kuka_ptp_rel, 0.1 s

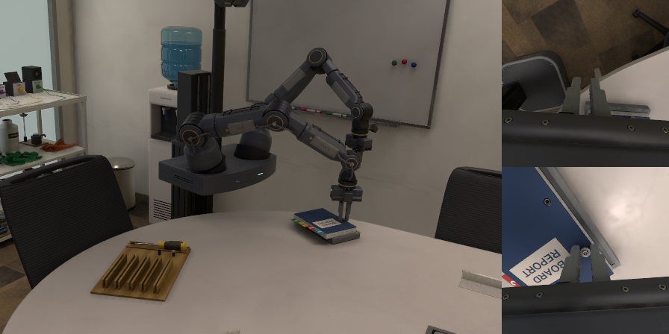R joints -23 81 3 49 -25 61 -93, 583 74 63, 0 0 -100, 74 67 0, 13. L joints 20 31 15 94 -34 57 -96, 485 306 200, 0 0 -100, 95 -30 0, 12. Torso joints 541. Base. Camera 1500 -1588 836, -61 73 -30, 76 65 5

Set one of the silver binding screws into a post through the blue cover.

R: PTP_REL {A1 0.02, A2 0.07, A3 -0.01, A4 0.01, A5 -0.02, A6 -0.09, A7 0.02}
R: GRIP(9.3)
